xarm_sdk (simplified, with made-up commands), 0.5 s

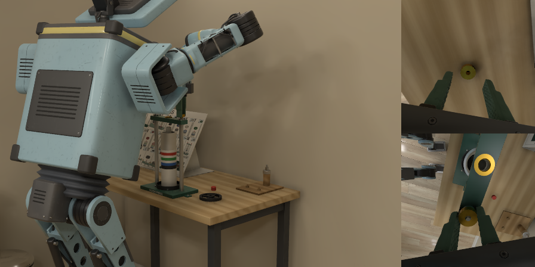R 347 -115 311, 0 0 -100, 97 26 0, 27. L 484 256 56, 0 0 -100, 71 -70 0, 49. Base. Camera -1302 -1255 570, 83 53 -16, 54 -84 0
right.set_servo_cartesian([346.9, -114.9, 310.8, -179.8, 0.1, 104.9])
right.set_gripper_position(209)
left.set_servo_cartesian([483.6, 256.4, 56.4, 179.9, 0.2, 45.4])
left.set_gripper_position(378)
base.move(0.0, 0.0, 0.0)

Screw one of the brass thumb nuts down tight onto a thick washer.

right.set_servo_cartesian([347.1, -115.4, 309.8, -179.8, 0.0, 119.5])
right.set_gripper_position(327)
left.set_servo_cartesian([484.3, 256.5, 57.3, 179.9, 0.1, 45.4])
